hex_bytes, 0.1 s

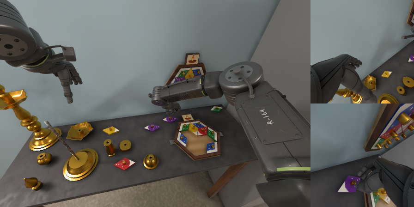R 87 497 497, 0 100 0, 79 0 62, 16, tips 12 25 105, 20 54 105, 6 54 105, -8 33 56, -18 33 50. L -243 211 312, 0 100 0, 22 0 -97, 81, tips 13 10 103, 18 -89 104, 3 -90 105, -11 -90 102, -24 -88 86. Base. Camera 553, 0 65 76, 100 0 0

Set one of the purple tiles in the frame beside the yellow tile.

7FE800861800800800DBE800800800800800800800800800800800800800800800800800800800800800000800800800800800800800800800800800800800800800800800800
